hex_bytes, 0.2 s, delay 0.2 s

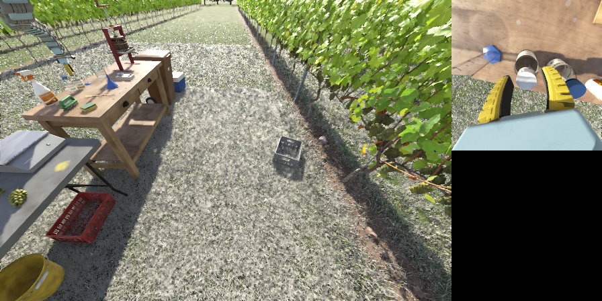R -1441 534 1542, 0 100 0, 48 0 -88, 57. Base. Camera 1557, 1 70 71, 100 -2 0

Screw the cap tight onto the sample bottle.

7FE8047ED80580243C62D800800800
